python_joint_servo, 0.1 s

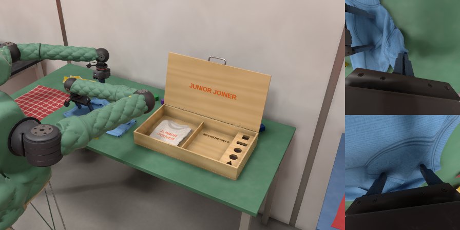R joints 83 10 -97 102 61 -84 92, 701 195 17, 35 1 -94, -4 100 -1, 90. L joints 93 37 -99 89 100 -89 -37, 838 180 95, -18 -1 -98, 98 4 -18, 3. Torso joints 602. Base. Camera -528 -1178 1172, 70 44 -56, 53 -85 0
right.servo_j([1.451, 0.183, -1.693, 1.784, 1.058, -1.470, 1.613])
right.gripper.move(0.090)
left.servo_j([1.624, 0.651, -1.729, 1.547, 1.749, -1.546, -0.649])
left.gripper.move(0.003)
torso.move(0.602)
base.move(0.000, 0.000, 0.000)

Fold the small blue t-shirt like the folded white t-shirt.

right.servo_j([1.448, 0.186, -1.689, 1.785, 1.059, -1.464, 1.614])
left.servo_j([1.638, 0.634, -1.753, 1.517, 1.763, -1.532, -0.667])
left.gripper.move(0.004)
torso.move(0.597)
